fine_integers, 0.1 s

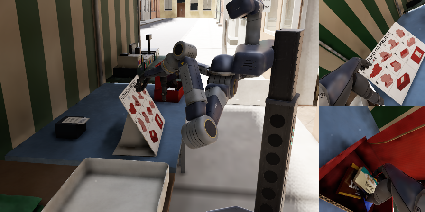R 684 -468 857, 11 -36 -93, 96 29 0, 32, tips 15 15 125, 15 80 126, 7 45 63, -10 43 56, -22 42 51. L 331 330 1074, 21 0 -98, -98 5 -21, 96, tips 15 11 123, 21 -104 125, 4 -105 126, -12 -105 122, -28 -104 102. Base. Camera -288 1302 1398, 49 -81 -31, -86 -51 -1
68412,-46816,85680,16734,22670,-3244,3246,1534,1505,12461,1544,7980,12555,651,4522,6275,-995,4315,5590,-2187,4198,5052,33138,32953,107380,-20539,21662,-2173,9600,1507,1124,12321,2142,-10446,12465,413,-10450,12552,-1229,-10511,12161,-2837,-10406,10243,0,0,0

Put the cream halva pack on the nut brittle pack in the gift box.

68316,-46842,85524,16739,22679,-3245,3245,1539,1415,12455,1581,8046,12550,654,4488,6264,-1013,4300,5575,-2129,4149,5089,33137,32963,107373,-20541,21664,-2176,9600,1501,1124,12320,2135,-10458,12429,415,-10434,12554,-1226,-10527,12157,-2846,-10419,10255,3,-2,0
